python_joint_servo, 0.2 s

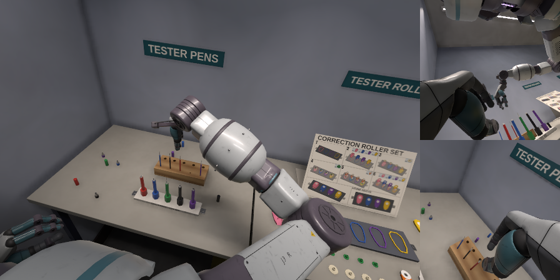R joints 87 45 -60 120 53 -77 42, 688 -66 1083, 7 5 -100, 90 44 9, 9, tips 22 38 153, 23 78 155, 8 55 93. L joints -36 9 16 137 147 -50 -123, 293 177 966, 78 -57 -26, -21 15 -96, 30, tips 22 -33 154, 30 -83 155, 6 -84 154. Torso joints 487. Base. Camera 74 -304 1598, 79 13 -60, 23 -97 8
right.servo_j([1.518, 0.778, -1.041, 2.092, 0.922, -1.342, 0.727])
right.gripper.move(0.009)
right.move_thumb(0.022, 0.038, 0.153)
right.move_index(0.023, 0.078, 0.155)
right.move_middle(0.008, 0.055, 0.093)
left.servo_j([-0.620, 0.158, 0.278, 2.394, 2.561, -0.865, -2.147])
left.gripper.move(0.030)
left.move_thumb(0.022, -0.033, 0.154)
left.move_index(0.030, -0.083, 0.155)
left.move_middle(0.006, -0.084, 0.154)
torso.move(0.487)
base.move(0.000, 0.000, 0.000)

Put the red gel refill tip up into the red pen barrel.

right.servo_j([1.494, 0.759, -1.082, 2.008, 0.878, -1.267, 0.685])
right.move_index(0.023, 0.079, 0.155)
left.servo_j([-0.621, 0.159, 0.278, 2.396, 2.561, -0.866, -2.147])
left.move_index(0.030, -0.083, 0.154)
left.move_middle(0.006, -0.083, 0.154)
